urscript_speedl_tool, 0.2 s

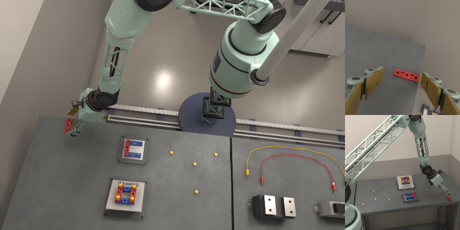R -350 1150 473, -59 80 -8, -11 2 99, 98. Base. Camera 1226, 11 90 42, 99 -12 0

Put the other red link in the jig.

speedl(in_tool([0.047, 0.042, 0.095, -0.29, 0.02, 0.41]), a=5)
rq_move(113)
set_base([0.000, 0.000, 0.00])
